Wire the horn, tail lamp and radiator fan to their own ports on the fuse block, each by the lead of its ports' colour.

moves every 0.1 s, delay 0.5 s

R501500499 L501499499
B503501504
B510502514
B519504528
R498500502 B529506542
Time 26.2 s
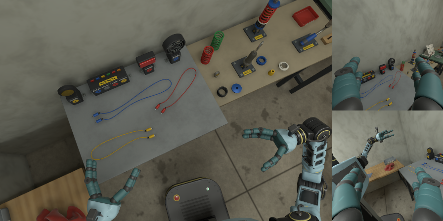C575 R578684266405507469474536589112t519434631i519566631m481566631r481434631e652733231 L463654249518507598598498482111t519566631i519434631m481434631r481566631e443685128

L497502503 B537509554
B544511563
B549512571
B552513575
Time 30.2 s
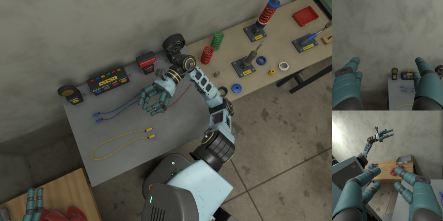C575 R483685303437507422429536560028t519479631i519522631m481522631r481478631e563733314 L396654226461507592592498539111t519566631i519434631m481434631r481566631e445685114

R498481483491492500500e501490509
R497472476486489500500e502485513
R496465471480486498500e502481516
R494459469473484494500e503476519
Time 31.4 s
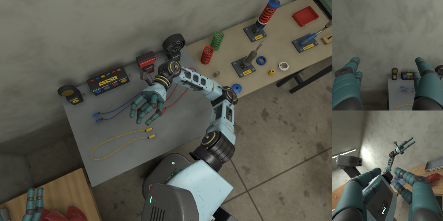C575 R479664288459474413425564516025t519479631i519521631m481521631r481479631e564721323 L396654226461507592592498539111t519566631i519434631m481434631r481566631e445685114

R466611596432530428500e538454491
R498640601429535426500e541457485
R536658594424539426500e541461478
R571664574416541430500
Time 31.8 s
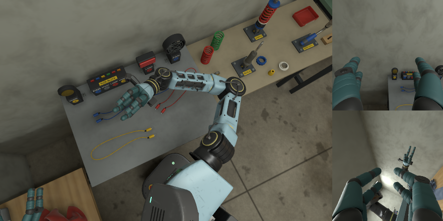C575 R463659296440451436465587467025t519479631i519521631m481521631r481479631e569708328 L396654226461507592592498539111t519566631i519434631m481434631r481566631e445685114

R594656545408542436500e534472476
R604637513401544444500
R600609482398546452500e520492483
R589579457397546458500
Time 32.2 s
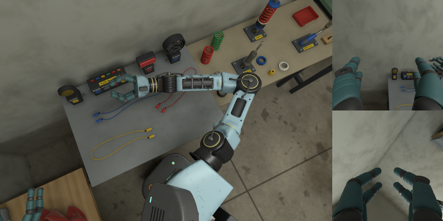C575 R451694327401488489504550414025t519479631i519521631m481521631r481479631e579693327 L396654226461507592592498539111t519566631i519434631m481434631r481566631e446684114

R573548443401544462500
R556521439407539466500
R542499443416533469500
R530484451425526473500
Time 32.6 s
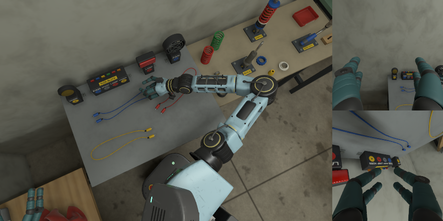C575 R478744342419558507465461415025t519479631i519521631m481521631r481479631e590684319 L396654226461507592592498539111t519566631i519434631m481434631r481566631e445685114

R522475461436520478500e502508500
R515473471447515483500
R511475480459510488500
R507481488471506492500
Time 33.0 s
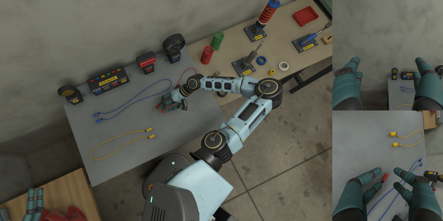C575 R502761324442573464420440508025t519479631i519521631m481521631r481479631e594682316 L396654226461507592592498539111t519566631i519434631m481434631r481566631e445685114

R504488493483503495500
hold
Re502508499
Re503511497
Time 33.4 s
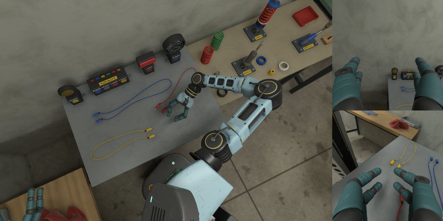C575 R509753311445550433418483555025t519479631i519521631m481521631r481479631e595683315 L396654226461507592592498539111t519566631i519434631m481434631r481566631e445685114

hold
Re503510497
hold
hold
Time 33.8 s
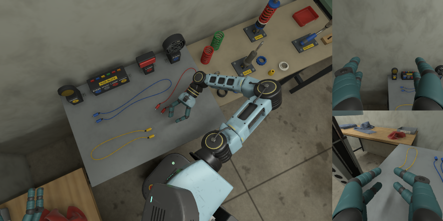C575 R511749309445540427420500560025t519479631i519521631m481521631r481479631e594684315 L396654226461507592592498539111t519566631i519434631m481434631r481566631e445685114

R499500501
R498502505
R494506516
R489510529
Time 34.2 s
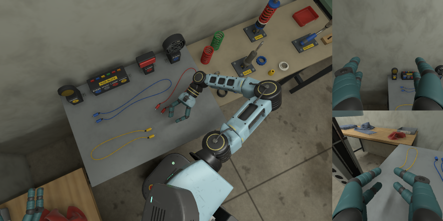C575 R511749309445539427420500560025t519479631i519521631m481521631r481479631e595685315 L396654226461507592592498539111t519566631i519434631m481434631r481566631e445685114

R484516542
R481521549500500500500
R480525545
R482526536
R486525523
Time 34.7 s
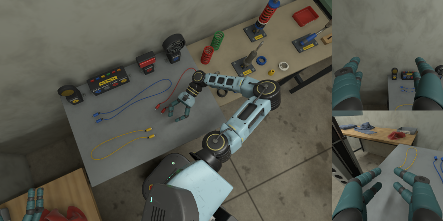C575 R510750311445539427420500560025t519479631i519521631m481521631r481479631e594686316 L396654226461507592592498539111t519566631i519434631m481434631r481566631e445685114

R490522513
R494518506
R496514502
R498510500
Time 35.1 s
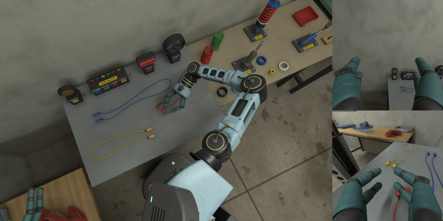C575 R505756325445539426420500560025t519479631i519521631m481521631r481479631e584692324 L396654226461507592592498539111t519566631i519434631m481434631r481566631e445685114

R499507499
R499504499
R500502499
R500501499
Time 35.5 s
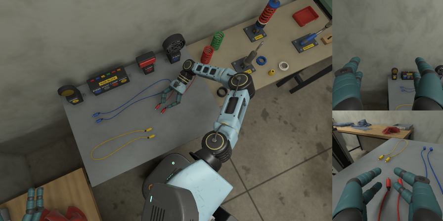C575 R501763331445539426420500560025t519479631i519521631m481521631r481479631e575697328 L396654226461507592592498539111t519566631i519434631m481434631r481566631e445685114

hold
hold
hold
hold
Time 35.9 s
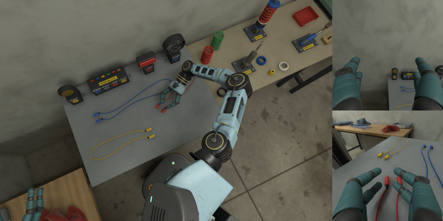C575 R500766331445539426420500560025t519479631i519521631m481521631r481479631e574699329 L396654226461507592592498539111t519566631i519434631m481434631r481566631e445685114

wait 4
R500501498
R499503496
R498507494500499500500
R498511492
R498513493
R499513495
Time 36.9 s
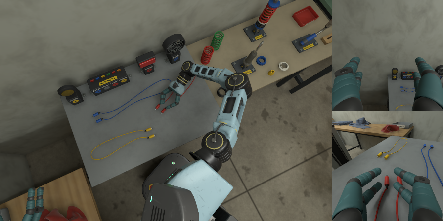C575 R500767331445539426420500560025t519479631i519521631m481521631r481479631e574699329 L396654226461507592592498539111t519566631i519434631m481434631r481566631e445685114

R500511497
R501508499
R501505499
R501503499
